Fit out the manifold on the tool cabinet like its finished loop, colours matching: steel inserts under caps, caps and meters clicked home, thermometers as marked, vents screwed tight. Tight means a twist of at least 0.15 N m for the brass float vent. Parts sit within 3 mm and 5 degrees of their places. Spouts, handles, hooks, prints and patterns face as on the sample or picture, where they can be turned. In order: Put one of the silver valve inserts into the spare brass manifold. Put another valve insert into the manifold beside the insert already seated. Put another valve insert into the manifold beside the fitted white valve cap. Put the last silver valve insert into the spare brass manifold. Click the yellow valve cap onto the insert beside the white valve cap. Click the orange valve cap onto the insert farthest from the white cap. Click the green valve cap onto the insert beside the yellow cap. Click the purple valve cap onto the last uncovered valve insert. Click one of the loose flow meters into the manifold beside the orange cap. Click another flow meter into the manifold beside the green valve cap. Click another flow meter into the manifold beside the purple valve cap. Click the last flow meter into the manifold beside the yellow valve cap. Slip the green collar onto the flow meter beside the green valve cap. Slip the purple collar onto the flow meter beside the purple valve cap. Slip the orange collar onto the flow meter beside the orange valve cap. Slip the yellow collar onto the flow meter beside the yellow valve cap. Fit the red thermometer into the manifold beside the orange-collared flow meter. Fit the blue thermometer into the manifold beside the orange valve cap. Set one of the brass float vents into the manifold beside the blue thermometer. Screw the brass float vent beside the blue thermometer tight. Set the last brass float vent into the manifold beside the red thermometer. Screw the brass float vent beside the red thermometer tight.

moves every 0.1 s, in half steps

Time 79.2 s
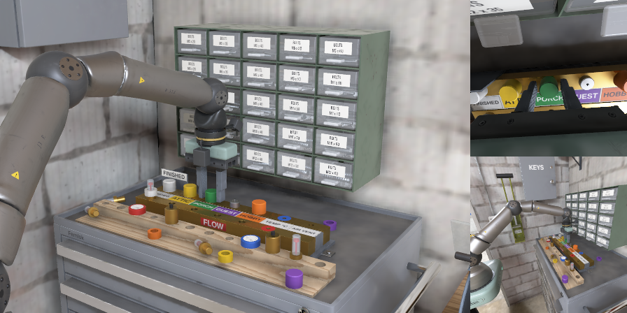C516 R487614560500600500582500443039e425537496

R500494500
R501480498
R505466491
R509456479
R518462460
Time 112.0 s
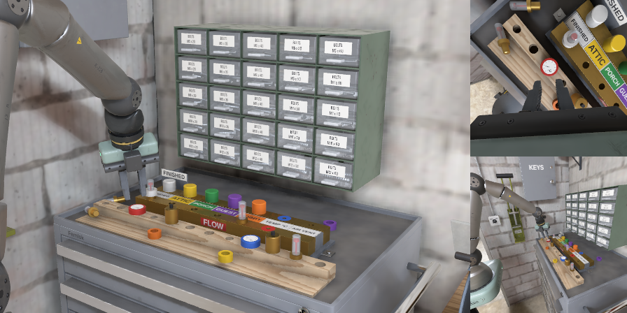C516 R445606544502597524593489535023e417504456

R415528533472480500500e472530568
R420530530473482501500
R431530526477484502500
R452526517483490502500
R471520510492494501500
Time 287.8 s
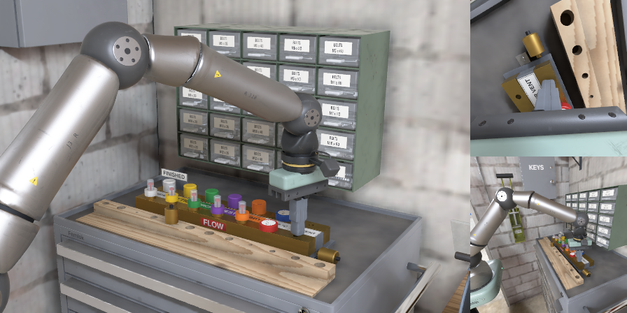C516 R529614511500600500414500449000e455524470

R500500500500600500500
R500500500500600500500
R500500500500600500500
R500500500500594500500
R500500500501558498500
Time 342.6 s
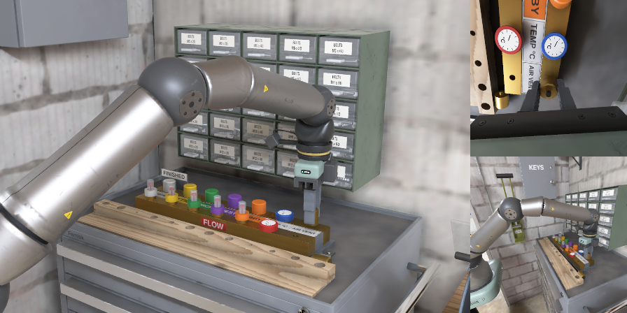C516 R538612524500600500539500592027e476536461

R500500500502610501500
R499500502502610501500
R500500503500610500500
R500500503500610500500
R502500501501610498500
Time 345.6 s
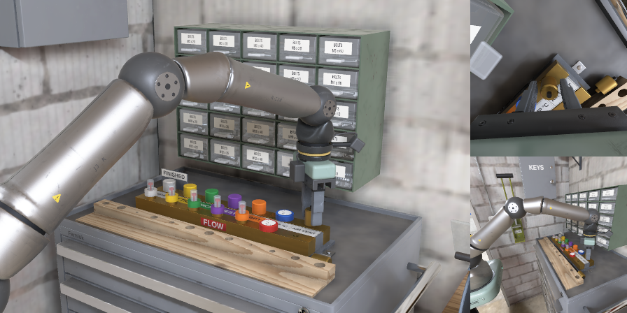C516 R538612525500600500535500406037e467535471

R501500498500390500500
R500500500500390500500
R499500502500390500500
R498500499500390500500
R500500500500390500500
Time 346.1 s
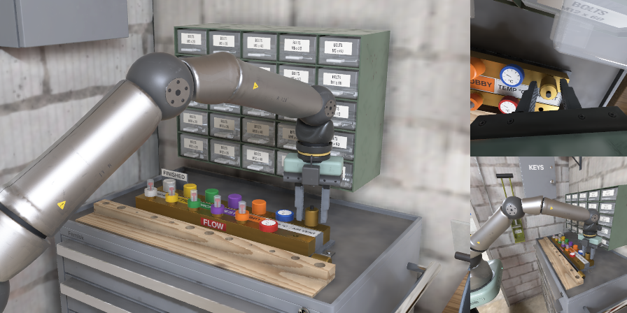C516 R538612525500600500599500483037e471535466

R500500500500390500500
R500500500498390499500
R500502500498390499500
R500500500500390500500
R500500500500390500500
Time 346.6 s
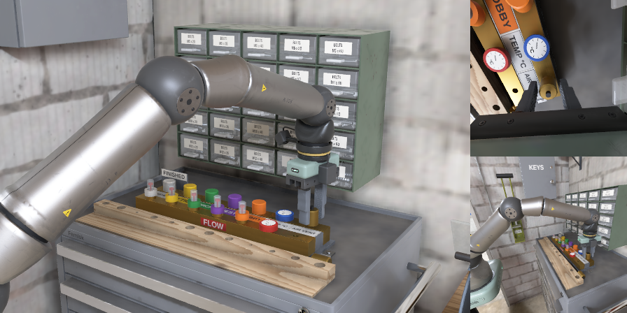C516 R538612524500600500564500577037e475535462

R500500500500390500500
R500500500500390500500
R500500500500396500500
R500500500500432500500
R500500500500474500500
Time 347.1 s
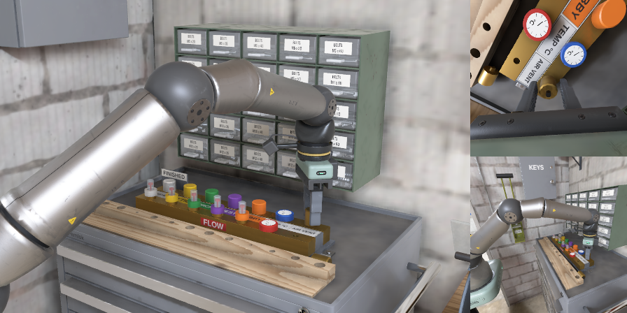C516 R538612524500600500487500599037e479537458

hold
R499500502500500500495
hold
R500500500500502500495
hold
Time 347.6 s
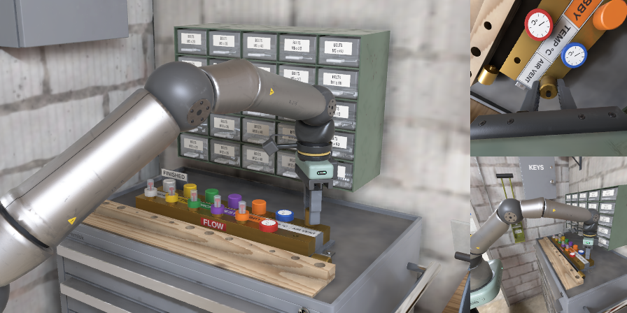C516 R538612524500600500487500599028e479537458

R500500500500500500495
hold
R500500500500504500495
R500502500500542500500
R500502500500586500500
R500502500500606500500
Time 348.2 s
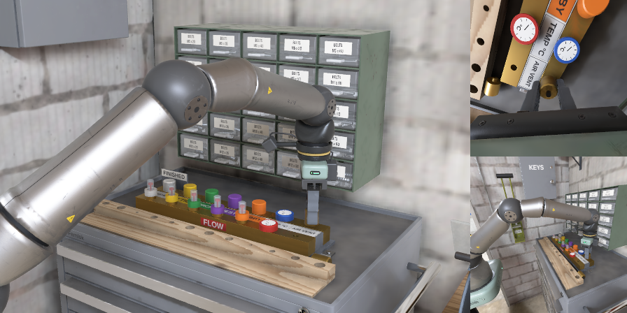C516 R538612524500600500519500598027e477536459

R500502500500610500500
R500502500500610500500
R500502500500610500500
R502502501500610500500
R502502501500610500500
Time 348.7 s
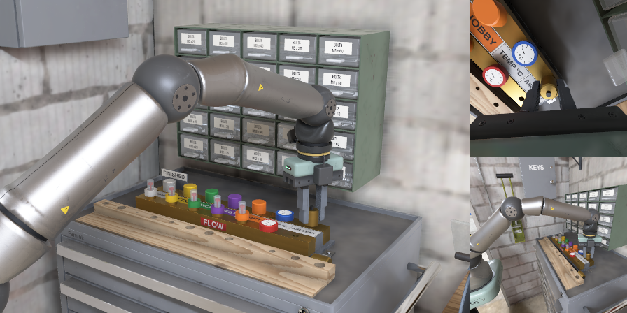C516 R538612524500600499590500543027e473535464

R502502501501610498500
R502502501501610498500
R502502501501610498500
R502502501501610498500
R502502501501610498500
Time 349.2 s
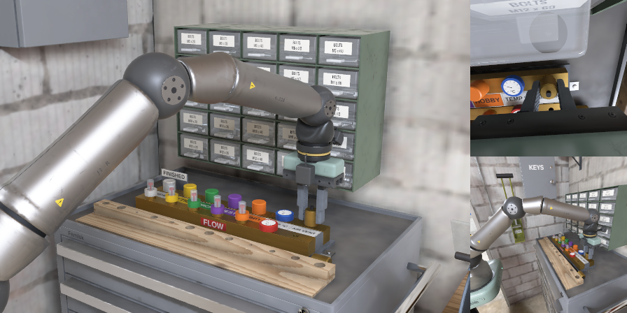C516 R538612524500600499576500435027e469535469

R502502501501610498500
R502502501501610498500
R502502501501610498500
R502502501501610498500
R503502500500610497500
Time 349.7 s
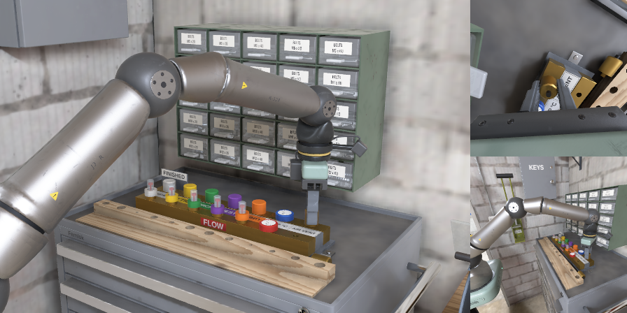C516 R538612524499600500482500402027e466535474

R503502500500610497500
R503502500500606497500
R503502500500568497500
R503500500500526497500
hold
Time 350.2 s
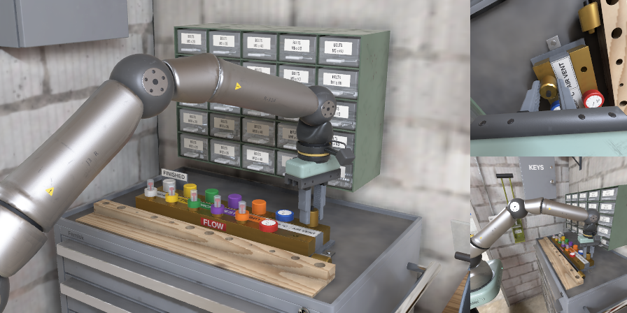C516 R538613525499600500421500438027e463536477

hold
R503500500498498499510
hold
hold
R497500500501500498500
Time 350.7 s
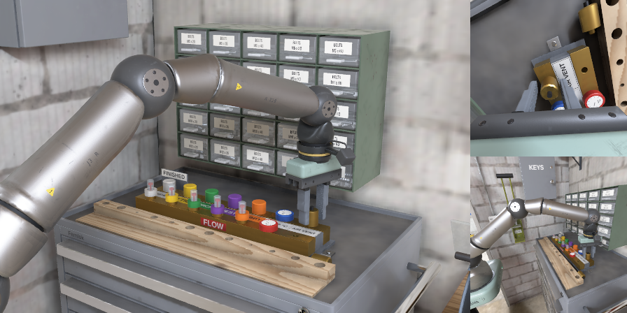C516 R538613524500600500421500439037e463537477

R497500500501494498500
R500500500500458500500
R502500501500416500500
R501500498500394500500
R498500499500390500500
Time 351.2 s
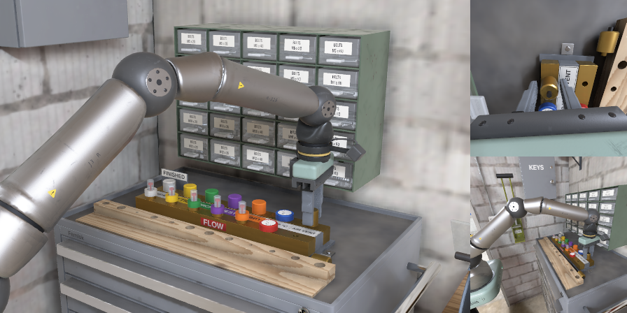C516 R538612525500600500463500407037e465535474

R500502500498390499500
R500500500498390499500
R500500500499390502500
R500500500499390502500
R500500500500390500500
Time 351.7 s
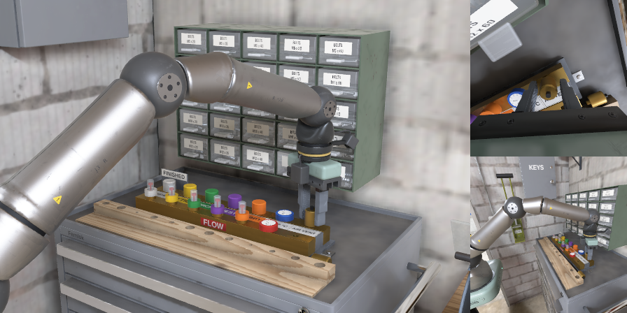C516 R538613524500600500553500415037e469535470

R500498500500390500500
R501500498500390500500
R500502500500390500500
R500500500498390499500
R500500500498390499500
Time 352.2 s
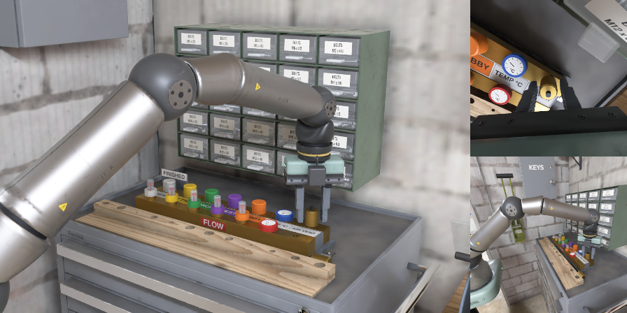C516 R538613524500600500599500514037e473535465

R500500500500390500500
R500500500500390500500
R500502500500390500500
R500502500500390500500
R500500500500390500500
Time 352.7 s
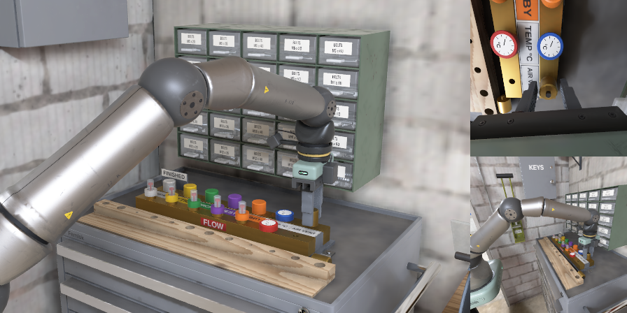C516 R538613525500600500547500588037e477536460

R499498502500394500500
R500500500500432500500
R500500500500476500500
hold
R500500500500500500495
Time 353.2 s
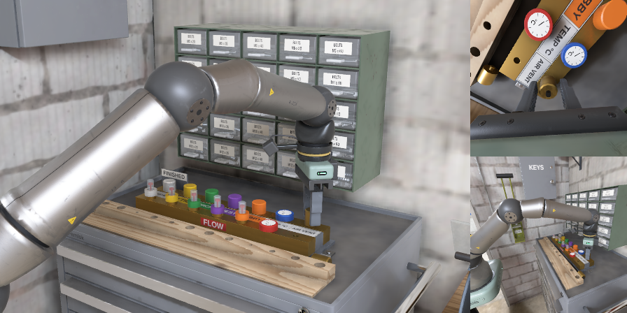C516 R538613525500600500487500599037e479537458

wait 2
R500500500500500500495
hold
R500500500500500500495
hold
R500500500500500500495
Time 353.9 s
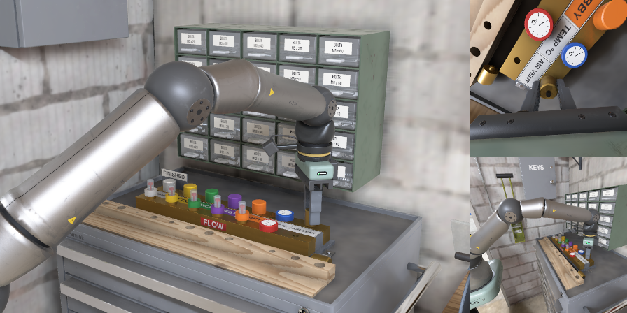C516 R538613524500600500486500599027e479537458

R500500500500506500500
R500500500500542500500
R500500500500582500500
R500500500500602500500
R500500500500606500500
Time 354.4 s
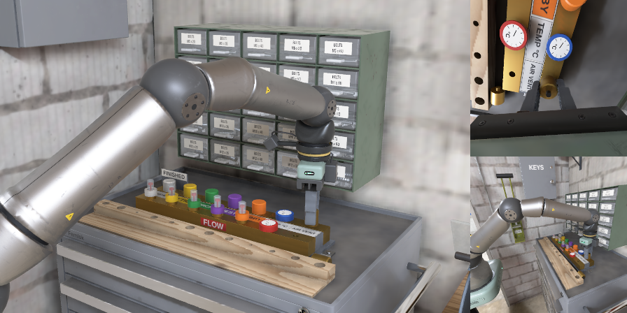C516 R538613524500600500537500593027e477536460

R500500500500608500500
R500500500500608500500
R502500501500608500500
R502500501500608500500
R502500501501606498500
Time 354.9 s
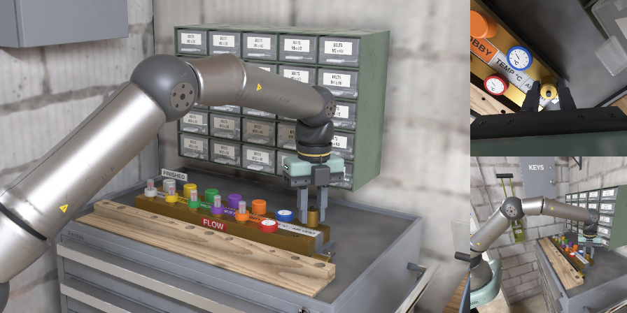C516 R538613524500600500596500526027e472535465

R502500501501606498500
R502500501501608498500
R502500501501608498500
R502500501501608498500
R502500501501602498500
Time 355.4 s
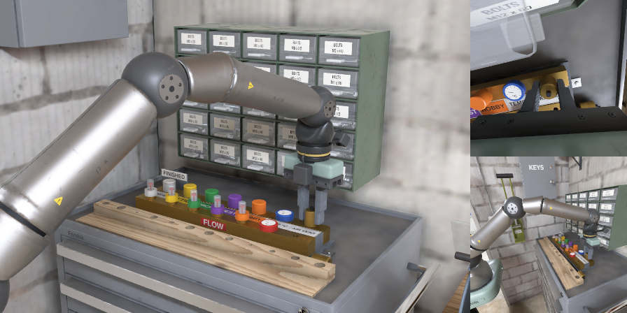C516 R538613524500600499566500425027e469535470

R502500501501566498500
R502500501501524498500
hold
hold
R502500501501546498500
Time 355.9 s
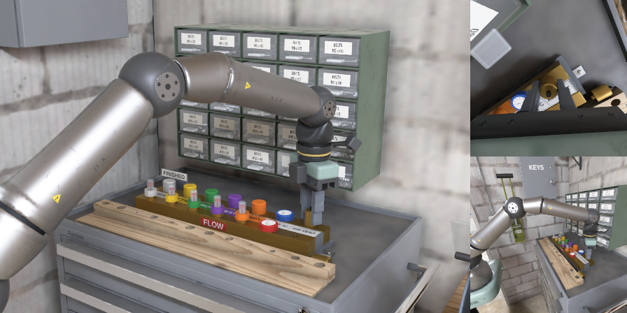C516 R538613524500600500541500409027e468535471

R502500501501592498500
R502500501501610498500
R503500500501610498500
R503500500501610498500
R503500500500602497500
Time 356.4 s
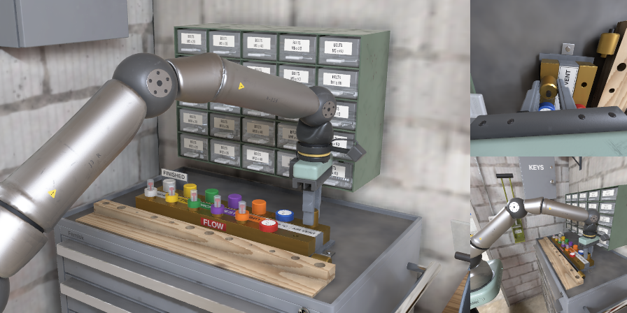C516 R538613525499600500447500415027e464536475

R503500500500564497500
hold
hold
hold
R503500500500500497510
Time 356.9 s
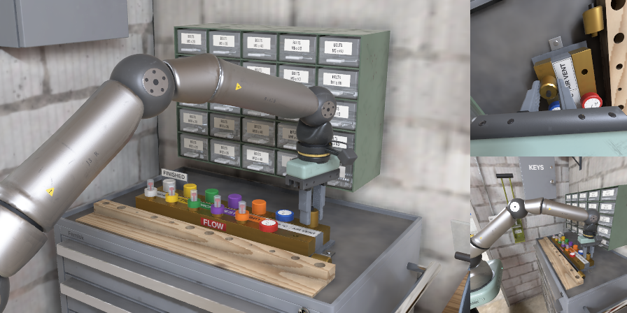C516 R538613525499600500426500433027e463536477

hold
R500500500
hold
R500500500500478500500
R500500500500438500500
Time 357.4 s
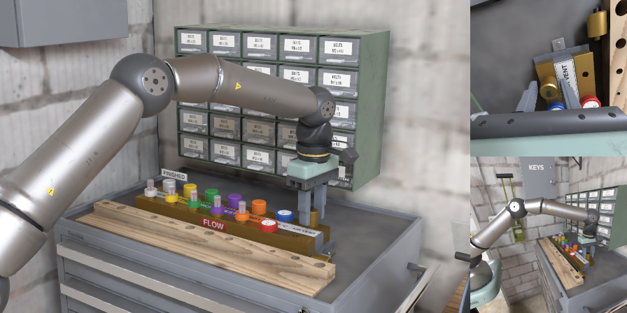C516 R538613525500600500430500429037e463536477

R500500500500410500500
R500500500499402502500
R500502500499402502500
R500502500500402500500
R500498500500402500500
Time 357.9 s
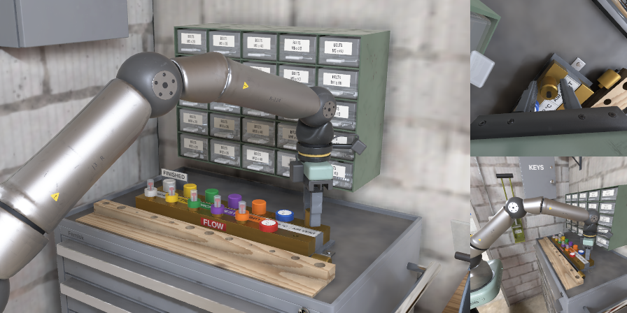C516 R538613525500600500521500402037e467535472

R500500500500402500500
R500500500500402500500
R500500497498402499500
R500500500498402499500
R500500500500402500500
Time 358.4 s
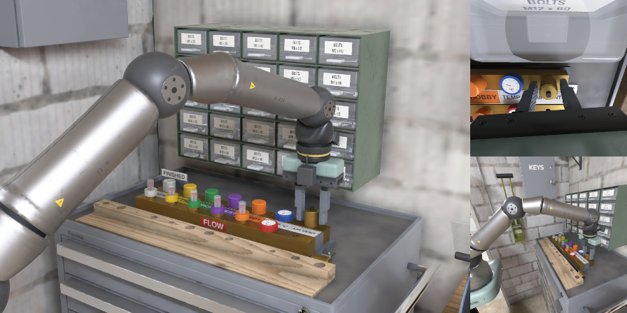C516 R538613525500600500591500459037e470535468

R500500500500402500500
R500500500500402500500
R500500500500424500500
R500500500500464500500
hold
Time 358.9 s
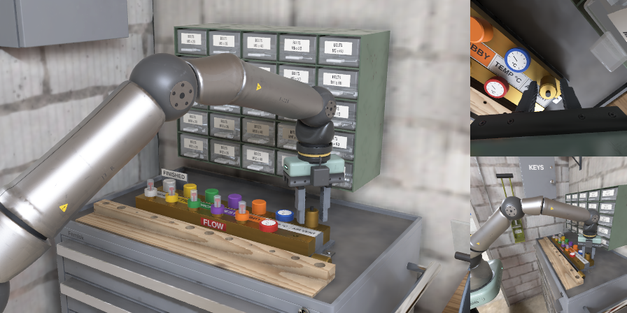C516 R538613524500600500598500520037e473535464

hold
R500500500500500500495
hold
R500500500500500500495
R500500500500500500495
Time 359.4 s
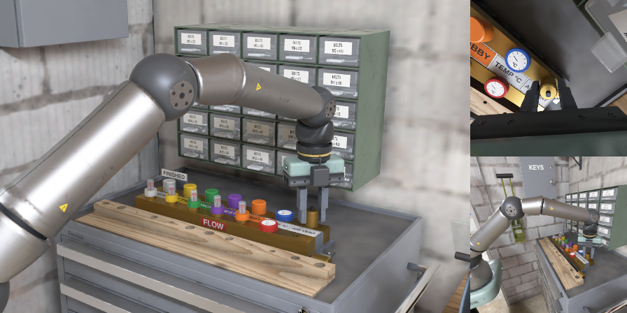C516 R538613524500600500598500521028e473535464

R500500500500500500495
hold
R502500501500526500495
R502500501500570500495
R502500501500600500500
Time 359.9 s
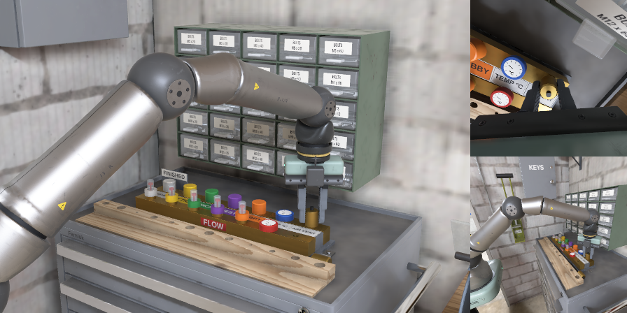C516 R538613524500600500599500487027e472535466

R502500501500610500504
R502500501500612500500
R502500501500612500500
R502500501500586500500
R502500501500542500500
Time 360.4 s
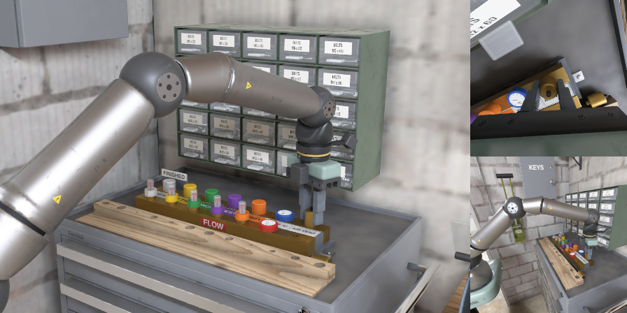C516 R538613524500600500552500414027e468535470

hold
hold
R502500501501548498500
R502500501501594498500
R502500501500610500500
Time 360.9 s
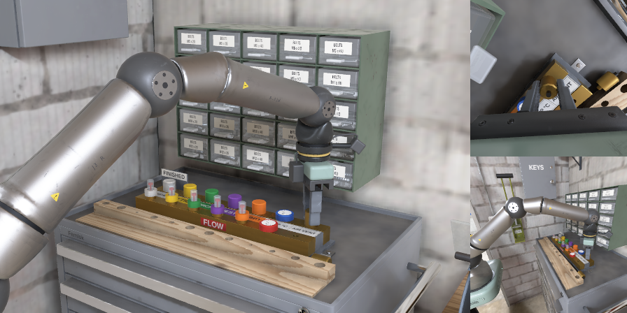C516 R538613524500600499518500402027e467535472

R502500501501610498500
R502500501501610498500
R502500501501602498500
R502500501501564498500
R500500500500524500504
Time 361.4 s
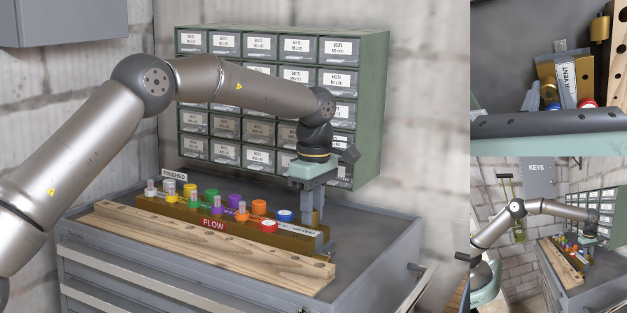C516 R538613524500600500434500425027e463536476

R500500500500506500500
hold
hold
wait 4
R500500500500502500510
hold
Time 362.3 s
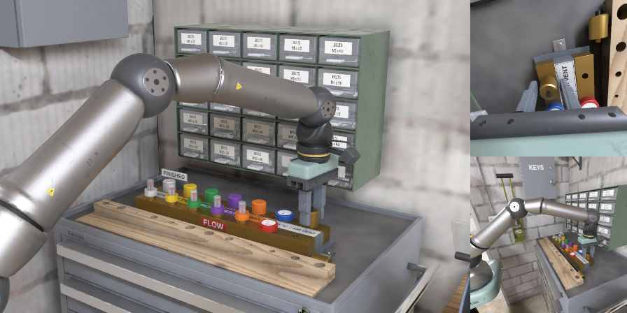C516 R538613524500600500433500426036e463536476

hold
hold
R500500500500476500500
R500500500500438500500
R500500500500412500500
R500500500500402500500
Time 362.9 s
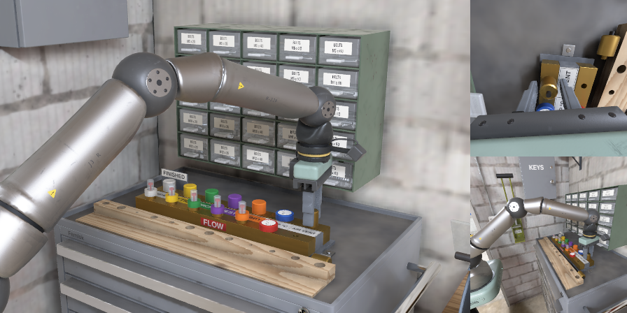C516 R538613524500600500467500406036e465535474

R500500500500402500500
R500500500500402500500
R500500500500402500500
R500500500500402500500
R500500500500400500500
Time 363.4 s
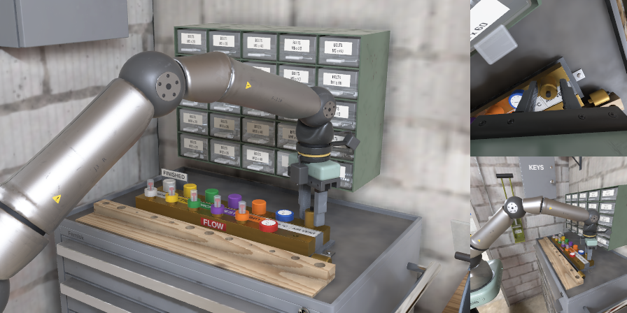C516 R538613524500600500556500417036e468534470

R500500500500400500500
R500500500498402499500
R499500502498402499500
R500500500500402500500
R500500500499402502500
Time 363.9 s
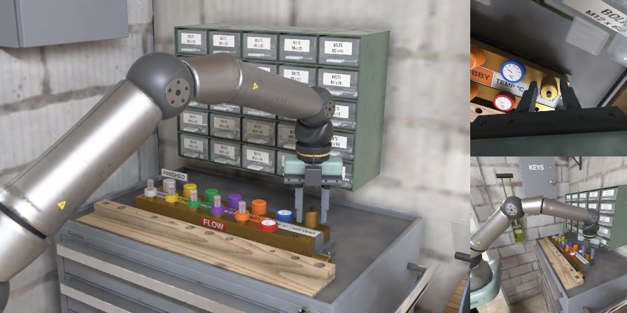C516 R538613524500600500600500497036e472535466

R500500500500424500500
R500500500500464500500
hold
hold
R500500500500500500495
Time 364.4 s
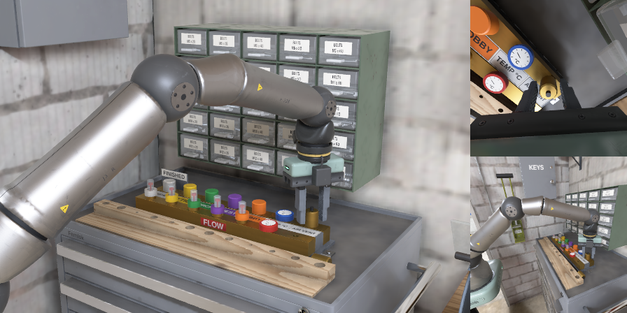C516 R538613524500600500595500531036e473535464

R500500500
R500500500500502500495
R500500500500502500495
R500500500500500500495
hold
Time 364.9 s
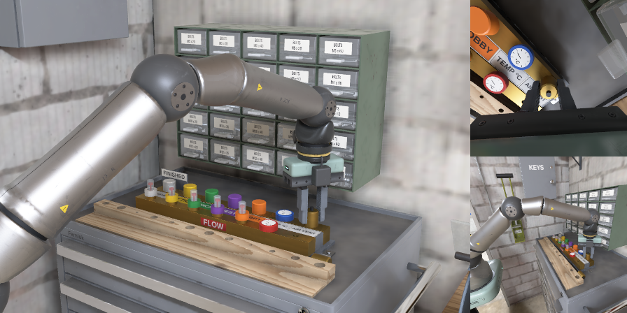C516 R538613524500600500595500531027e473535464

R502500501500524500495
R502500501500570500495
R502500501500602500500
R502500501501614498500
R502500501501614498500
